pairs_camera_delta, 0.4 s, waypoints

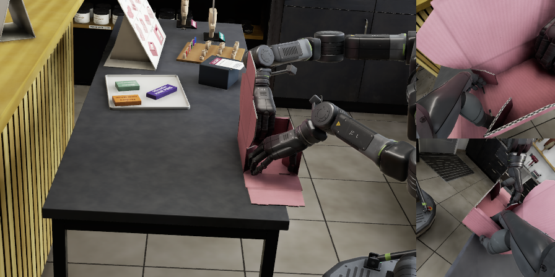R 162 -15 1897, -8 90 42, 16 43 -89, 2, tips 18 44 121, 22 62 125, 3 60 124, -12 59 120, -27 58 109. L 169 74 1710, -13 73 67, 99 9 8, 85, tips 17 3 124, 21 -96 125, 4 -97 125, -13 -97 122, -27 -96 106. Base. Camera 1614, 7 -90 -43

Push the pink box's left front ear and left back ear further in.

R: position x=+2 y=+13 z=+8 rotation rx=+0.8 ry=+0.2 rz=-0.6 grip=-2 thumb thumb_x=+3 thumb_y=+30 thumb_z=-18 index index_x=-2 index_y=-21 index_z=-9 middle middle_x=+1 middle_y=-9 middle_z=-4 ring ring_x=+0 ring_y=-2 ring_z=-1 little little_x=+0 little_y=+0 little_z=+0 | L: position x=+1 y=+14 z=-37 rotation rx=+6.6 ry=+0.6 rz=+0.3 grip=+1 thumb thumb_x=-2 thumb_y=+0 thumb_z=+0 index index_x=+0 index_y=+0 index_z=+0 middle middle_x=+0 middle_y=+0 middle_z=+0 ring ring_x=+0 ring_y=+0 ring_z=+0 little little_x=+0 little_y=-2 little_z=+0 | base forward=+0 left=+0 turn_left=+0.0
